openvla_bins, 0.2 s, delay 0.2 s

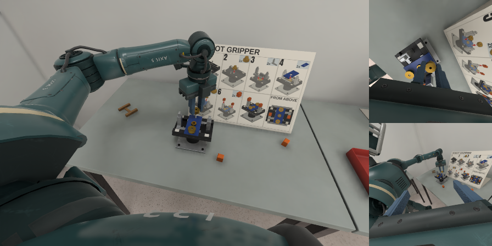R 390 111 62, -72 -33 60, 68 -48 55, 110. L 41 -48 562, 0 71 71, 85 -37 38, 24. Base. Head 33 45. Camera 485, 0 -71 -70

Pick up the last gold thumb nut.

128 128 128 128 128 128 255 128 130 130 126 128 128 40 128 128 128 128 128
